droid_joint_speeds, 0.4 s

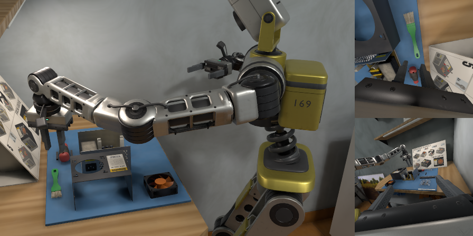R joints -38 30 55 134 -51 68 -58, 285 -285 208, 60 80 -7, 80 -60 -4, 110. L joints 78 27 -57 49 -109 97 114, 607 252 109, 5 -15 -99, 99 12 3, 32. Torso joints 414. Base. Camera 49 1090 612, 21 -89 -40, -97 -24 2

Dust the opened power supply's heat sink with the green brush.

[0.00, 0.00, 0.00, 0.00, 0.00, 0.00, 0.00, 0.00, 0.08, -0.48, -0.19, -0.80, -0.29, -0.17, 0.71, 0.71, 0.000, 0.000, 0.000, 0.000]
